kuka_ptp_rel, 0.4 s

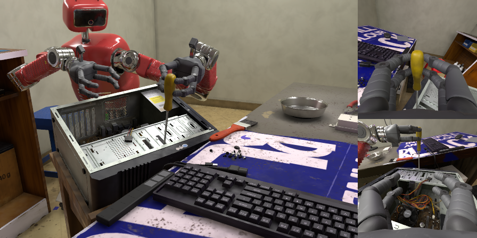R joints 107 -18 -66 67 67 -39 103, 584 411 866, 22 93 -31, 96 -27 -13, 70, tips 18 -43 146, 18 43 147, -18 43 147, -18 -43 147. L joints 43 74 19 80 -88 47 -101, 674 686 910, 98 -5 -18, -1 -98 20, 20, tips 18 17 145, 18 -18 145, -18 -17 146, -18 17 146. Torso joints 100. Camera 1417 1043 1104, -86 -39 -33, -40 91 -2

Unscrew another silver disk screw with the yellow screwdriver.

R: PTP_REL {A1 0.00, A2 -0.05, A3 -0.01, A4 -0.10, A5 0.05, A6 0.01, A7 -0.07}
R: GRIP(70.6)
L: PTP_REL {A1 0.51, A2 -0.63, A3 0.10, A4 -0.91, A5 1.83, A6 0.43, A7 -2.42}
L: GRIP(4.6)
